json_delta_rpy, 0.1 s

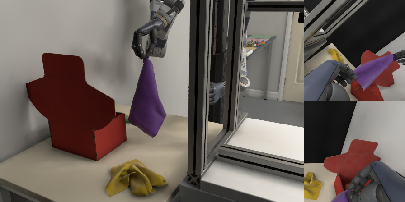R 536 -15 333, 34 13 -93, 76 -62 19, 0, tips 14 41 122, 20 55 125, 4 56 124, -12 52 122, -28 54 109. L 363 93 169, 43 -91 0, -91 -43 0, 49, tips 14 -15 124, 21 -79 125, 4 -79 126, -12 -80 122, -28 -81 110. Base. Camera 1452 559 549, -81 -49 -34, -51 86 -3

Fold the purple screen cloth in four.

{"right": {"position": {"x": 0.3, "y": 1.2, "z": 0.4}, "rotation": {"roll": 0.6, "pitch": 0.1, "yaw": -2.3}}, "left": {"grip": 0.52}}
